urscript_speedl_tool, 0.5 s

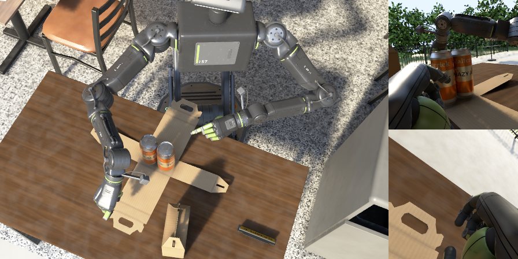R -203 1436 394, 1 100 1, -41 1 -91, 18, tips 16 24 106, 17 71 108, 6 43 74, -10 40 66, -21 39 59. L 100 1435 705, -79 61 6, 50 59 63, 72, tips 15 12 123, 16 -106 124, 6 -44 74, -10 -40 66, -22 -39 60. Base. Camera 1511, 5 90 44, 100 -5 0

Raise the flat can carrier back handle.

speedl(in_tool([0.070, 0.077, 0.117, 0.00, 0.00, 0.00]), a=5) # right
rq_move(206) # right
set_thumb([0.000, 0.000, 0.000]) # right
set_index([0.000, 0.000, 0.000]) # right
set_middle([0.000, 0.000, 0.000]) # right
set_ring([0.000, 0.000, 0.000]) # right
set_little([0.000, 0.000, 0.000]) # right
speedl(in_tool([-0.044, 0.081, 0.077, 0.06, 0.09, 0.04]), a=5) # left
rq_move(63) # left
set_thumb([0.000, 0.000, 0.000]) # left
set_index([0.000, 0.000, 0.000]) # left
set_middle([0.000, 0.000, 0.000]) # left
set_ring([0.000, 0.000, 0.000]) # left
set_little([0.000, 0.000, 0.000]) # left
set_base([0.000, 0.000, 0.000])
